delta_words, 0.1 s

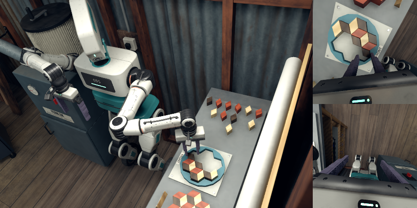R -535 898 864, 0 100 0, -88 0 47, 128. L -12 1136 745, 0 100 0, -100 0 -3, 45. Base. Camera 2073, -12 71 69, 99 16 0

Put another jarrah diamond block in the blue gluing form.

R right 0 L right 24 up 6 away 32 tipaway 0 open 1
